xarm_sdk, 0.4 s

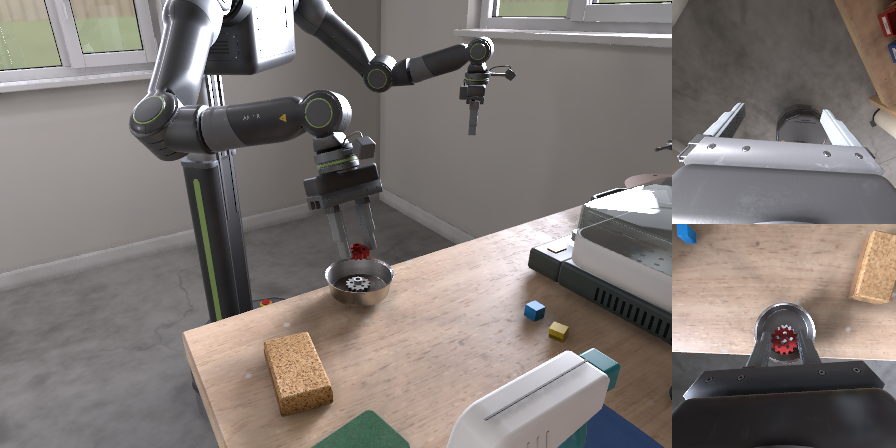R 495 -557 89, 28 -23 -93, -62 -78 0, 37. L 641 234 97, 0 0 -100, 0 -100 0, 110. Camera 659 -1179 431, -28 86 -42, 96 29 -3
right.set_servo_cartesian([494.8, -557.4, 89.4, 179.7, -21.3, -38.3])
right.set_gripper_position(283)
left.set_servo_cartesian([641.1, 234.1, 97.4, -179.9, 0.1, 0.0])
left.set_gripper_position(850)

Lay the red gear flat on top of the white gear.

right.set_servo_cartesian([495.6, -557.9, 80.1, 179.8, -21.3, -38.3])
right.set_gripper_position(208)
left.set_servo_cartesian([640.8, 234.1, 97.5, -180.0, 0.0, 0.1])
